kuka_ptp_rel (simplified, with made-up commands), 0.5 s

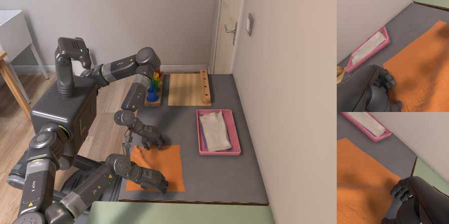R joints 107 71 -92 131 62 -66 57, 472 -234 30, 0 3 -100, 98 19 1, 53, tips 15 13 125, 21 81 126, 4 81 125, -13 81 122, -28 84 109. L joints 126 6 -110 120 69 -86 127, 432 -24 15, 1 0 -100, -98 -20 -1, 35, tips 15 -23 124, 21 -73 125, 4 -73 125, -13 -70 122, -28 -72 109. Torso joints 135. Base. Camera 633 -726 891, -12 73 -67, 99 14 -4

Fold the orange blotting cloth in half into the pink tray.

R: PTP_REL {A1 -0.03, A2 -0.02, A3 0.00, A4 -0.01, A5 -0.05, A6 0.01, A7 0.02}
R: GRIP(53.5)
L: PTP_REL {A1 -0.09, A2 0.27, A3 -0.14, A4 -0.46, A5 -0.19, A6 0.27, A7 -0.62}
L: GRIP(2.3)
L: SET_thumb({thumb_x 1.5, thumb_y -13.5, thumb_z -3.2})
L: SET_index({index_x 0.0, index_y 10.4, index_z -2.1})
L: SET_middle({middle_x -0.1, middle_y 7.7, middle_z -1.4})
L: SET_ring({ring_x 0.0, ring_y 4.8, ring_z 0.0})
L: SET_little({little_x -0.2, little_y 5.0, little_z 0.0})
